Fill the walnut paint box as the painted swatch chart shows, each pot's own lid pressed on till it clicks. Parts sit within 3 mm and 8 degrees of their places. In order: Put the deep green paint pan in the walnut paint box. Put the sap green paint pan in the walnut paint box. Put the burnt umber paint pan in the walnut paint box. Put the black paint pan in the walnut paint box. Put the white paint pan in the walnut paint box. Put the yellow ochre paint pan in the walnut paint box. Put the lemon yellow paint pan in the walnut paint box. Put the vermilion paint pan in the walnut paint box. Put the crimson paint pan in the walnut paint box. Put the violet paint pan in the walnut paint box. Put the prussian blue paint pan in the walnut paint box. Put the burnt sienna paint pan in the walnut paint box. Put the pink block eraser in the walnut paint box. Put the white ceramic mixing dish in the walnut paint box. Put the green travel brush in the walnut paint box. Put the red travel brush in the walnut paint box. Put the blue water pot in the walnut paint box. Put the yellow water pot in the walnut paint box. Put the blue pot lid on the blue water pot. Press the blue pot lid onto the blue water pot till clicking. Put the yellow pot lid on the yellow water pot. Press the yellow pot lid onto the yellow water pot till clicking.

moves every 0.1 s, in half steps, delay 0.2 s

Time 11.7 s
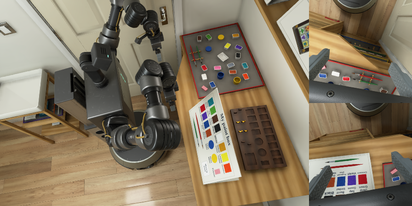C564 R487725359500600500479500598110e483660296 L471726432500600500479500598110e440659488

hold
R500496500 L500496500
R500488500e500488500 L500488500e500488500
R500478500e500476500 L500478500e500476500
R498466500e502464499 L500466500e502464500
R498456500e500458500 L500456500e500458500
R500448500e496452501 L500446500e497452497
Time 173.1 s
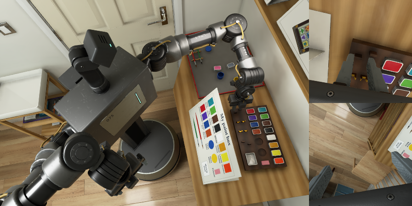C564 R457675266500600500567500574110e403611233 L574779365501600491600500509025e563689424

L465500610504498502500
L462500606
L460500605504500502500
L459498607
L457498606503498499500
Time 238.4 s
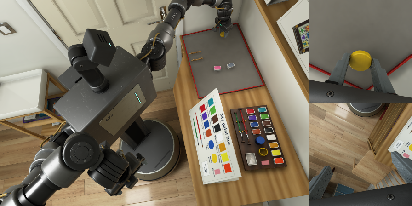C564 R457676266500600500567500574110e403611233 L576776494514599508451500587040e513682477

L530500383499536502500e528506487
L528500383498536499500
L526498383498536499500
L524500383500536500500
L524500383500536500500
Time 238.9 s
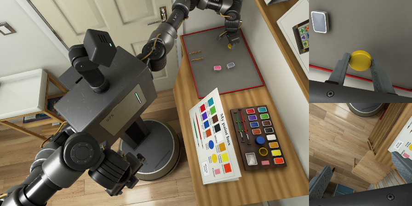C564 R457676266500600500567500574110e403611233 L584774465515599503480500598040e518681475

L524500383500534500500
L521500383499534502500
L521500383499536502500
L519500383497536501500
L518500380498536499500
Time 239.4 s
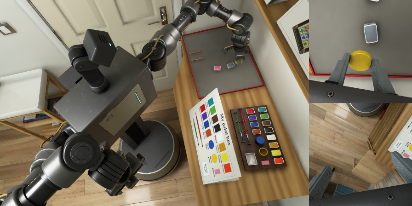C564 R457676266500600500567500574110e403611233 L589774435515599499512499599040e530682467

L518500382500536500500
L517500384500536500500
L517500384500536500500e560504431
L515500383500536500500e557500428
L514498380500536500500e557498419
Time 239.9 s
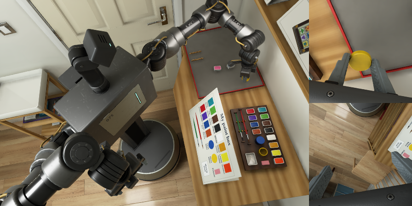C564 R457676266500600500567500574110e403611233 L594774405513599494543500590040e545684453

L511498381498536499500
L510498383498534499500
L509500382500534500500
L507500381500534500500
L506500383500536500500
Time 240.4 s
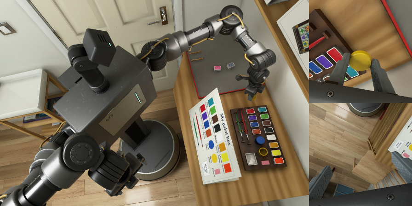C564 R457676266500600500567500574110e403610232 L597774374511599489569500572040e559685433

L507500381500536500500
L505498380500536500500
L504498382498534499500e518496395
L502498381498536499500
L502500381501536498500
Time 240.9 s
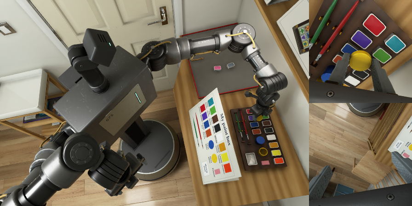C564 R457676266500600500567500574110e403610232 L599774344507599487588500548040e567686407

L500500382501536498500
L499498384500534500500
L499498393498532499500
L499502406498528499500
L498516439498518499500
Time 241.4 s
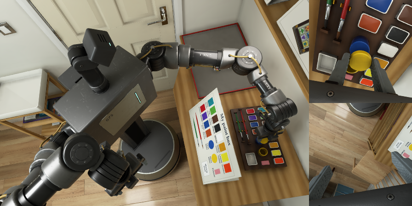C564 R457676266500600500567500574110e403610232 L599774314502599486598500518040e568686377

L499528475500508500500
L500524496
hold
hold
hold
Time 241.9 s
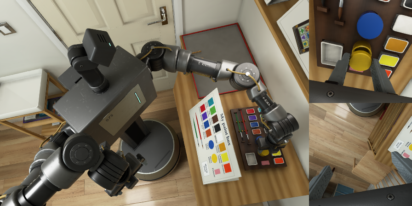C564 R457676266500600500567500574110e403610232 L599778303501599485600500507040e564689360

hold
hold
L501508503
L503516504
L501520503
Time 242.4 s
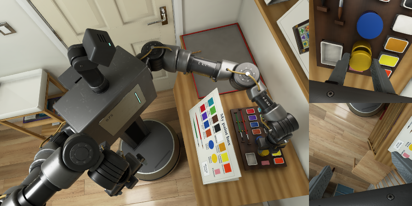C564 R457676266500600500567500574110e403610232 L599778303501599485600500507040e564689360

L499518502
hold
L500504500
hold
hold
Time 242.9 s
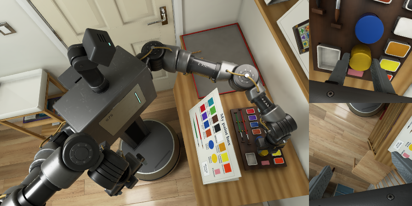C564 R457676266500600500567500574110e403610232 L599782303501599485600500507040e564691360

L500504500500500500510
hold
hold
hold
L500498500502500501500
L498488499506500501500
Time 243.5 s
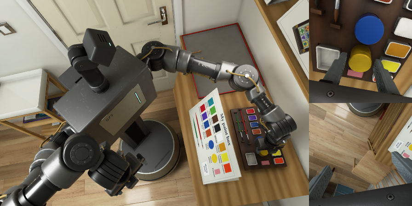C564 R457676266500600500567500574110e403610232 L599782303501599485600500507050e564692360

L499480497511500501500
L499480497515500501500
L500486500520500501500
L500490500517500502500
L499494497511500501500
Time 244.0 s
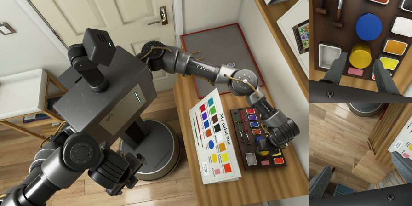C564 R457676266500600500567500574110e403610232 L599779303500600493600500507050e561690354

L500498500
L499500502503500499500
hold
L500500500500500500494
hold
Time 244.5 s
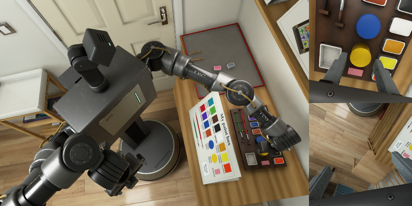C564 R457676266500600500567500574110e403610232 L599778303500600500600500507050e556690343

hold
L500500500500500500494
hold
L500500500500500500494
hold
